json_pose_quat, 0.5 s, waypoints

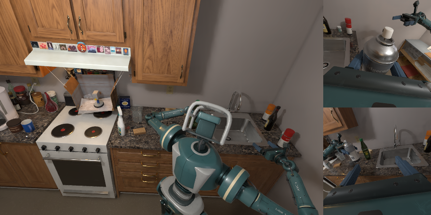R 445 -198 1288, 52 83 -18, 85 -53 0, 100. L 428 152 1237, 38 -88 -28, -92 -40 0, 66. Base. Camera -587 -295 2058, 59 58 -56, 73 -68 6
{"right": {"position": [0.445, -0.198, 1.288], "rotation": [0.311, -0.673, -0.372, -0.559], "gripper": 0.100}, "left": {"position": [0.428, 0.152, 1.237], "rotation": [0.330, 0.668, -0.440, 0.502], "gripper": 0.066}, "base": [0.000, 0.000, 0.000]}

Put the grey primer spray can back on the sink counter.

{"right": {"position": [0.444, -0.197, 1.288]}, "left": {"position": [0.427, 0.153, 1.238], "rotation": [0.330, 0.667, -0.440, 0.502], "gripper": 0.056}, "base": [0.126, -0.057, 0.049]}
